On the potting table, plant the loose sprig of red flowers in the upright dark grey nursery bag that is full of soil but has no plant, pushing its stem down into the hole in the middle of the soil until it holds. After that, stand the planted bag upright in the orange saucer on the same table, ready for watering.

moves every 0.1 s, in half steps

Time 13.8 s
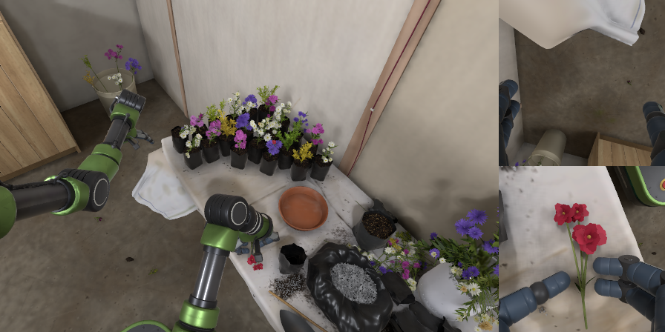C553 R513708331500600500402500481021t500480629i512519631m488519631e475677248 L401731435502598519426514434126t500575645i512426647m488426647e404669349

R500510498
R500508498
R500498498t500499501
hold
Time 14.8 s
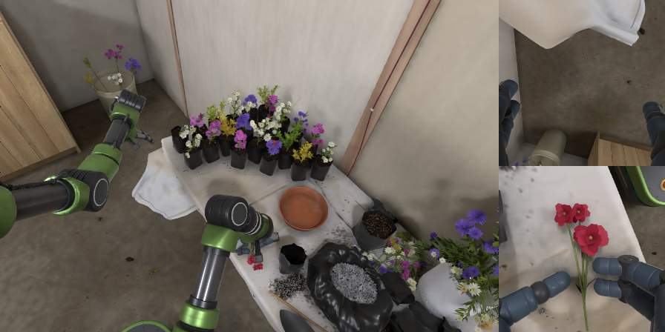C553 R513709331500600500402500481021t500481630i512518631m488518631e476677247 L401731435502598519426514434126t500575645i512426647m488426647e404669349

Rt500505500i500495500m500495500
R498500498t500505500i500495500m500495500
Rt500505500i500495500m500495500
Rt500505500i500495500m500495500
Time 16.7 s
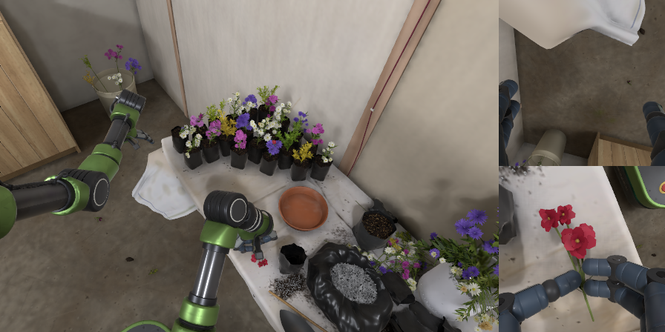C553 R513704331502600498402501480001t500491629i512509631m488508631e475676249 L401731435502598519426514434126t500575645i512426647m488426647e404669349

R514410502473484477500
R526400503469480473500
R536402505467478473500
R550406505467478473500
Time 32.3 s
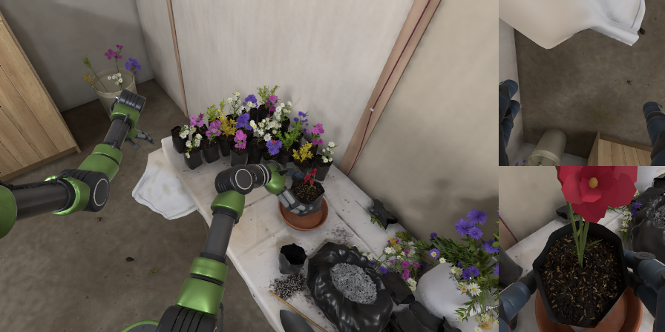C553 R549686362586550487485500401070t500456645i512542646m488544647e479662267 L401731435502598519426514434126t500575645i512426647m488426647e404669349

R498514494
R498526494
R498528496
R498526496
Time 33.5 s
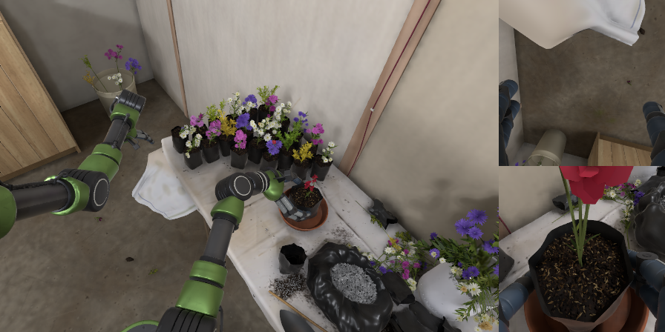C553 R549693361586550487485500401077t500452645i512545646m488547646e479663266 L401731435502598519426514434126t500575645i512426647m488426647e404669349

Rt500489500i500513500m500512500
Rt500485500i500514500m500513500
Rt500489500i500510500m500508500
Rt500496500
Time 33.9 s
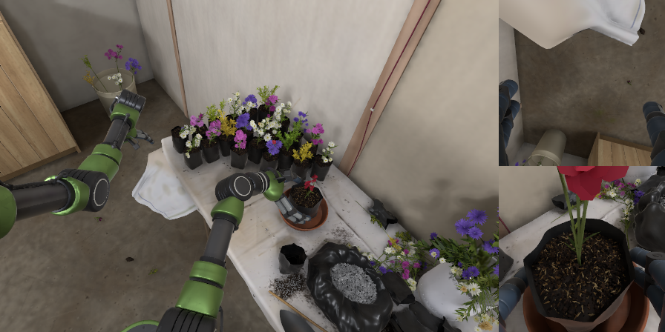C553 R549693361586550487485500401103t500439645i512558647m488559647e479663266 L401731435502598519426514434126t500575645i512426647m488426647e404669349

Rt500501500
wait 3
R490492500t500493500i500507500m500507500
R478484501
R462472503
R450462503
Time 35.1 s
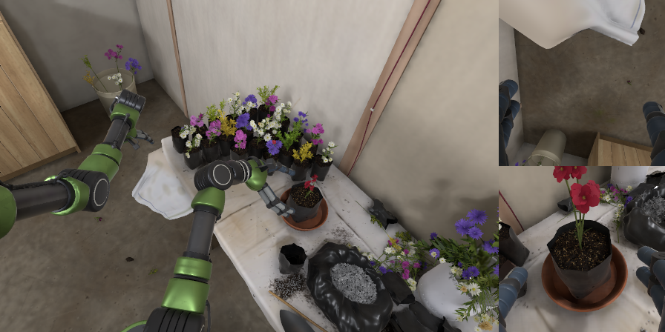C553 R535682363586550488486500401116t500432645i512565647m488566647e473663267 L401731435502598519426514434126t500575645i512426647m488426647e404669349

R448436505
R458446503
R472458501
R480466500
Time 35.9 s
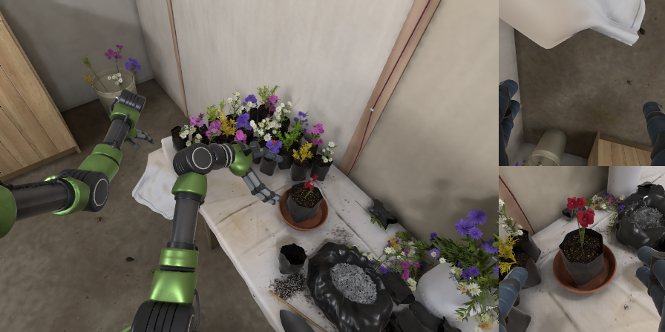C553 R526670364586550487485500401116t500432645i512565647m488566647e469661270 L401731435502598519426514434126t500575645i512426647m488426647e404669349

hold
hold
hold
hold
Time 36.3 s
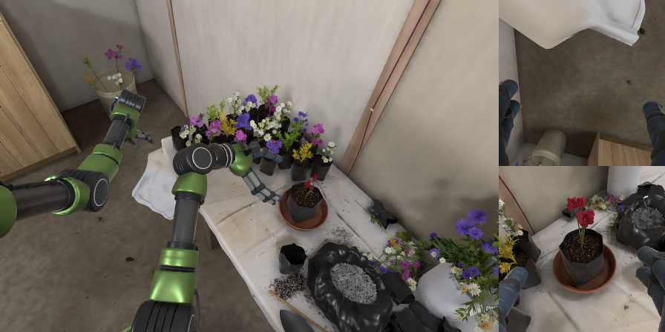C553 R526670364586550487485500401116t500432645i512565647m488566647e469661270 L401731435502598519426514434126t500575645i512426647m488426647e404669349

hold
hold
hold
hold
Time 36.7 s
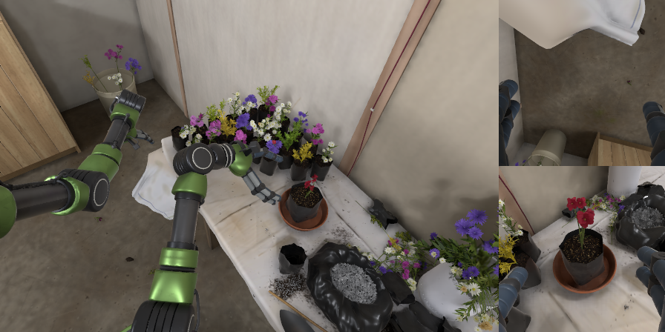C553 R526670364586550487485500401116t500432645i512565647m488566647e469661270 L401731435502598519426514434126t500575645i512426647m488426647e404669349

done
